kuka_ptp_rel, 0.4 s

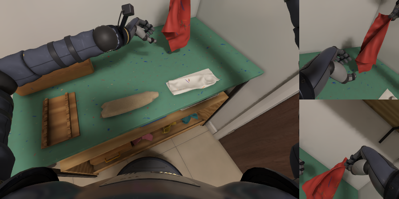R joints 86 36 -50 81 75 -58 4, 697 -134 1127, 42 32 -85, 69 49 53, 0, tips 15 47 123, 22 51 126, 5 43 123, -12 47 122, -28 49 109. L joints 75 37 -78 105 29 -41 114, 626 -11 947, 25 -79 -56, -97 -18 -18, 42, tips 15 -18 125, 21 -76 125, 4 -75 125, -12 -76 122, -27 -78 109. Torso joints 564. Base. Head 0 58. Camera 119 0 1260, 53 0 -85, 0 -100 0

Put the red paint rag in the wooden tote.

R: PTP_REL {A1 -0.02, A2 0.09, A3 0.03, A4 0.13, A5 0.01, A6 -0.01, A7 0.05}
L: PTP_REL {A1 -5.91, A2 -3.23, A3 0.34, A4 -9.03, A5 -2.89, A6 12.05, A7 -1.85}
L: GRIP(42.8)
